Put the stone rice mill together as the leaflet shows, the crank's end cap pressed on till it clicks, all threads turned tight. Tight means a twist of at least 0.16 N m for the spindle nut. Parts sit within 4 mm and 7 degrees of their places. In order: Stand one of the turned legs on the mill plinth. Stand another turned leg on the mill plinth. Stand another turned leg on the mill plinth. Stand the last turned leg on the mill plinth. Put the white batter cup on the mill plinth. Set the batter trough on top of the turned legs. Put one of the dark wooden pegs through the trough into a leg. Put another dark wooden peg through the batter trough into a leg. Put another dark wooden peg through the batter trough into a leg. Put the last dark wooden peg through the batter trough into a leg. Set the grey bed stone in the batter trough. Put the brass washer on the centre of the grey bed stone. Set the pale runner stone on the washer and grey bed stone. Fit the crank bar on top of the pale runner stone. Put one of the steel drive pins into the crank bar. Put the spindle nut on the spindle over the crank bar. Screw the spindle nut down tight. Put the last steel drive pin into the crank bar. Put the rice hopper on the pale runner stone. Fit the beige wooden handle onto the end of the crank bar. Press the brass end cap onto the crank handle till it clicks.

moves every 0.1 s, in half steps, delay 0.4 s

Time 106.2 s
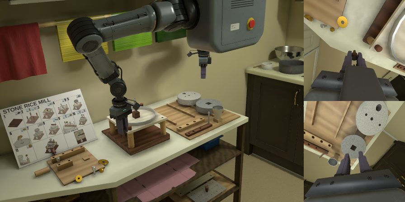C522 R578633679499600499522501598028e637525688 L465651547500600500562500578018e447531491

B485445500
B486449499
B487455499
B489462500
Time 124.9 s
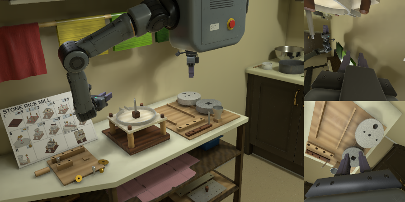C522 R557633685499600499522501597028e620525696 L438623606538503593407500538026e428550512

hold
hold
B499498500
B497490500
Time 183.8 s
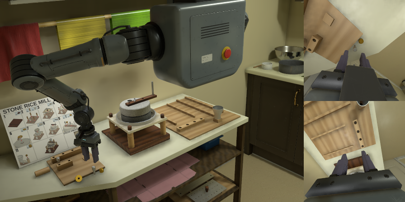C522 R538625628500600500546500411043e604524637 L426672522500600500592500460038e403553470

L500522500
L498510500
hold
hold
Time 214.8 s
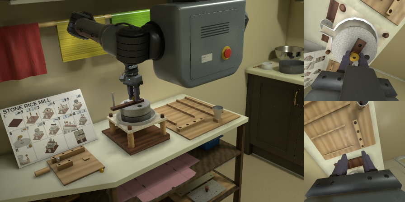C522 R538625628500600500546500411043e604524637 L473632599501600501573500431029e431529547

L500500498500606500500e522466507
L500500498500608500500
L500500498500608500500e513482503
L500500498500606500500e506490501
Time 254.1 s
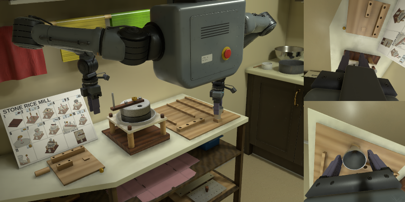C522 R589672634500600500461500408078e640549620 L431626550500600500440500580032e402526490

R500500500500500500495
R500500500500500500495
R500500500500500500495
hold
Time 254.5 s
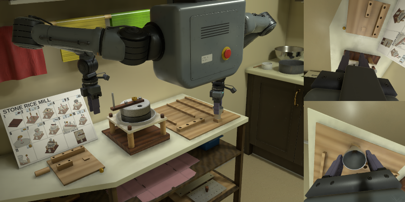C522 R589672634500600500461500408068e640549620 L431626550500600500440500580032e402526490

hold
R500500500500500500495
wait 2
R500476500
R496448499
R477432491500494500500
R452426480500488500500
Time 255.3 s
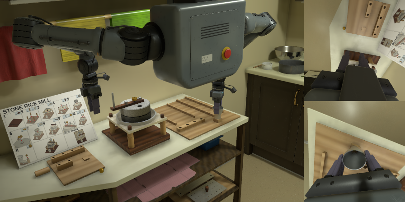C522 R589672634500600500461500408061e640549620 L431626550500600500440500580032e402526490

R432432473500478498500
R420444467500470498500
R414452465498468500500
R411454464498468500500e432492551
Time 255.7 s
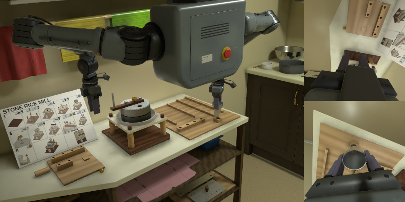C522 R587662633499600500463500407061e644547617 L431626550500600500440500580032e402526490

R411458464500468500500e416488553 Le500494500
R410458466500468500500
R411460464500468500500
R411458462500470500500e397476541
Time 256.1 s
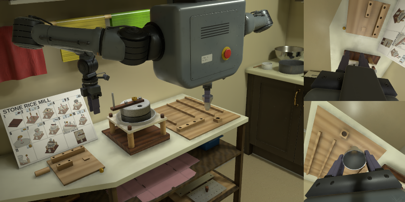C522 R570649626500600500482500402061e636546624 L431626550500600500440500580032e402526490

R411458462498470500500e387458533 Le499500496
R410458466498468500500e382444522
R411458464500468500500e386450513
R411460464500468500500e392460503
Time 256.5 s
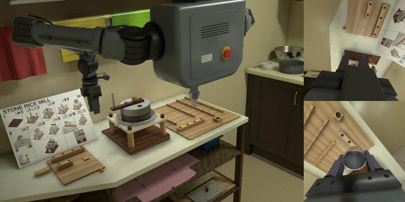C522 R550639618500600500507500400061e616544635 L431626550500600500440500580032e402525490

R411460462498468500500e395450492
R411458464500468500500e400448485
R411460464500468500500e405464479
R409464462500470500500e410470474
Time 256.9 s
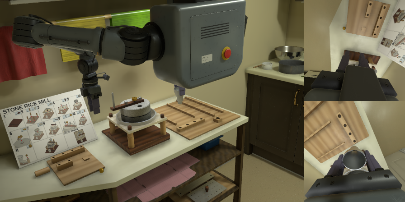C522 R530630609500600500531500405061e590533640 L431626550500600500440500580032e402525490

R407466462500470502500e411460464
R407470462499470502500e413456455
R409480464498474500500e417470454
R413494463500480500500
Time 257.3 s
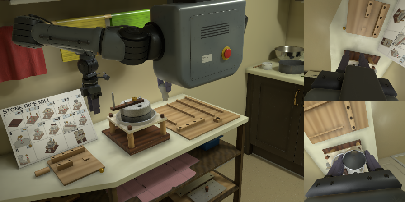C522 R510621601500600499553499415061e567524637 L431626550500600500440500580032e402525490

R436512472500490502500
R461524484
R485520495
hold
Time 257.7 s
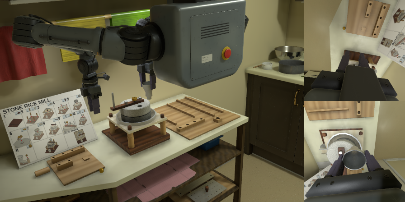C522 R490615593501600499571499429061e547516628 L431626550500600500440500580032e402525490

hold
R500500500
hold
hold
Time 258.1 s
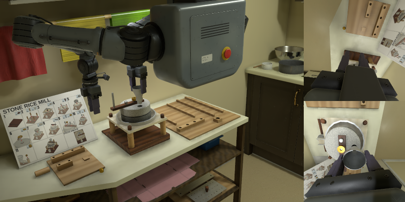C522 R480618588500600499574499433061e538519623 L431626550500600500440500580032e402525490

hold
R500510500
R500522500
R501526498
R502526500
R500526502
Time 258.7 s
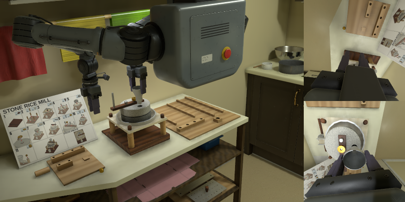C522 R480619588500600499574500433061e538519623 L431626550500600500440500580032e402525490

R500522500
R500512500
hold
hold
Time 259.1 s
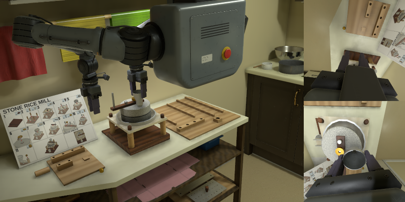C522 R480625588500600499574500433061e537522623 L431626550500600500440500580032e402525490

R500502500500500500517
hold
hold
hold
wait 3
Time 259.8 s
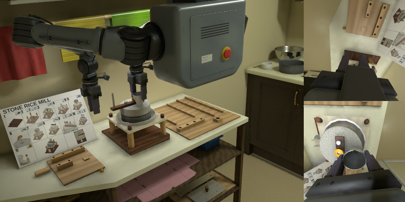C522 R480627588500600499574499433061e536524623 L431626550500600500440500580032e402525490

hold
R500474500 L480498494499484502516
R503448503 L460498489497466505500
R523440517e533454509 L452508487496450507500
R549448532 L453524484496438509500
R571468547 L454534486496432511500
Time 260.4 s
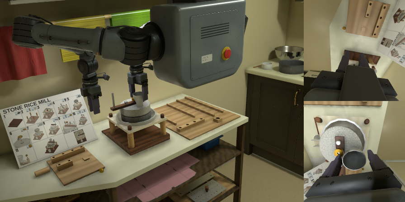C522 R480627588500600499574500433078e536524623 L431626550500600500440500580032e402525490

R583488556 L453536484497430513500e497514505
R589502561 L454534486499430515500e500512508
R590508561501500498500 L456534488502432516500
R592510558e596502524 L456536486502432518500
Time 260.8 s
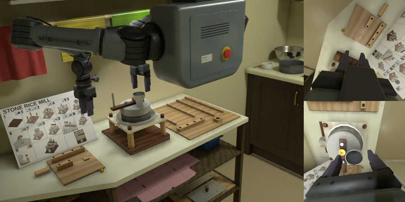C522 R485615592500600499574500433078e544516626 L421628547496600497416498554041e402527488

R590510561e599502520 L456536486502432518500
R590514561500502500500e602508513 L456538488504432518500
R589516561 L456536488507432519500
R586522560 L456536486507432521500
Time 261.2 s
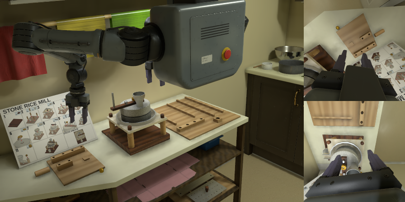C522 R504614605500600499574500433078e565515634 L411636544489599491401489503048e401531489

R581530555 L456536488507434521500
R561536539501500498500 L456536488509434520500
R537534524 L456536486511434522500
R515522511 L456536486512434524500
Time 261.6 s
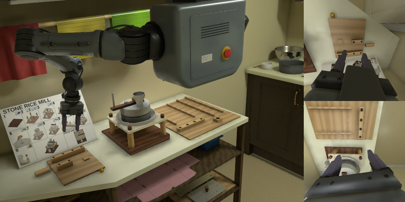C522 R524617619500600500573500432078e589517638 L401644541481597486416477452048e401536492

L456536488514436525500
L456536488514436525500
L457538485514436525500e505526521
Re498492499 L460538489517436527500
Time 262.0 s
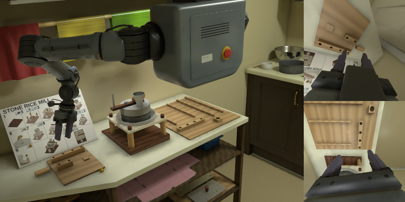C522 R538624628500600500574500432078e603523637 L391652538474595481455471415048e401542494

L460538489519438528500
L458546487519440528500
L460552487516446525500
L471548490512466516500
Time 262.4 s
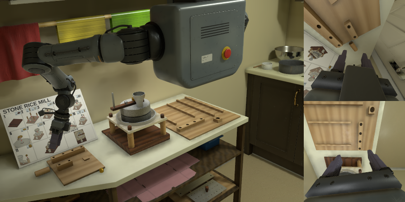C522 R538625628501600500573500432078e603523637 L381661535467591476508477403048e402549497

L480542494506486507500
L489524496
L498508500
hold
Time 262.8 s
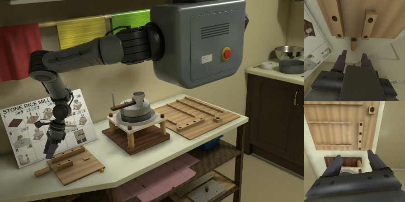C522 R539625628501600500573500432078e603522637 L372671532461587471553496416048e405558501

hold
hold
hold
hold
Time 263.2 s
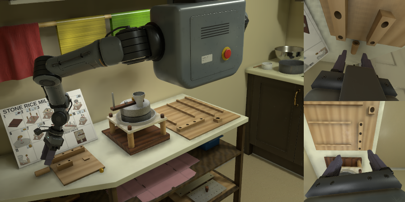C522 R538625628501600500573500432078e603522637 L369677531460587470559500419048e406562503

L495516497500500502500
L488534491
L484542485
L482540486
L486532491
L490522492
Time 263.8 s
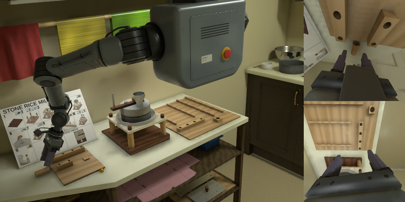C522 R538625628501600500573500432078e603522637 L369679531459586471559500419048e406563503

L495510495
L500504498
hold
L500500502500500500460
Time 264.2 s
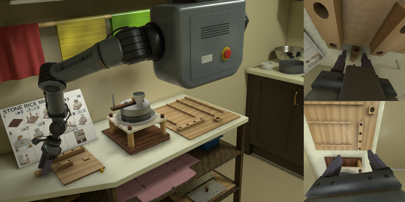C522 R538625628501600500573500432078e603522637 L365687528459586471559500419048e409569505

L500500500500498500460
L500500500500500500460
L500500500500500500460
hold
hold
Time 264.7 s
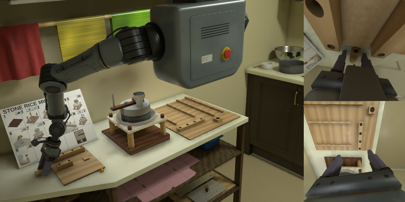C522 R538625628501600500573500432078e603522637 L365688528459586471559500419048e409570505

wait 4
L503474503
L510448508501502496500
L527432518500504484500e479444480
L550426529501506469500e481440480
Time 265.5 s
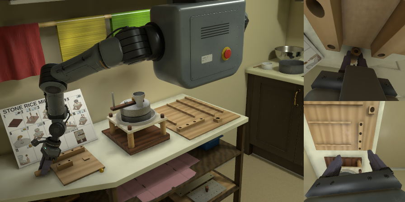C522 R538625628501600500573500432078e603522637 L365688528459586470559500419023e409570505

L563424539503506460500e484446483
L569424541504508456500
L572426545506510455500
L575428546508510455500
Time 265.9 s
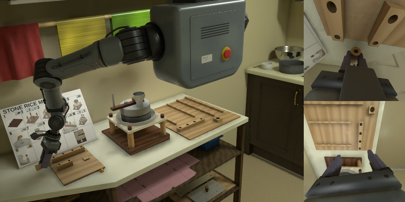C522 R538625628501600500573500432078e603522637 L368679530463589472558498418023e406562501

L575430546510510455500e496466501
L575428546510510456500e498458509
L575426548513510458500e498456509
L575428548512510456500e499464513
